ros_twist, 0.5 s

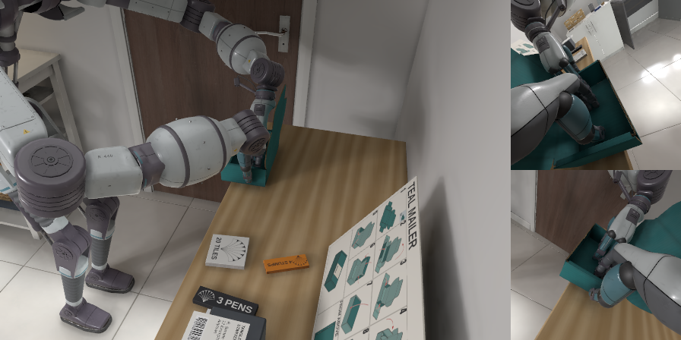R 686 23 836, 0 0 -100, -3 100 0, 17, tips 22 43 152, 30 80 154, 6 81 155. L 662 159 823, 0 -1 -100, -10 99 -1, 48, tips 21 -24 153, 30 -92 155, 6 -93 155. Base. Camera 938 -922 1593, -19 77 -60, 97 25 2

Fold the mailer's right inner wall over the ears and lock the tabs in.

right_twist: {linear: {x: 0.001, y: 0.000, z: 0.014}, angular: {x: 0.00, y: 0.00, z: 0.00}}
right_gripper: {position: 0.000}
right_thumb: {thumb_x: 0.000, thumb_y: 0.014, thumb_z: -0.004}
right_index: {index_x: -0.002, index_y: -0.010, index_z: -0.001}
right_middle: {middle_x: 0.001, middle_y: -0.010, middle_z: -0.001}
left_twist: {linear: {x: 0.000, y: 0.000, z: 0.000}, angular: {x: 0.00, y: 0.00, z: 0.00}}
left_gripper: {position: 0.050}
left_thumb: {thumb_x: 0.000, thumb_y: 0.000, thumb_z: 0.000}
left_index: {index_x: -0.001, index_y: -0.003, index_z: 0.000}
left_middle: {middle_x: 0.000, middle_y: 0.000, middle_z: 0.000}
cmd_vel: {linear: {x: 0.000, y: 0.000}, angular: {z: 0.000}}
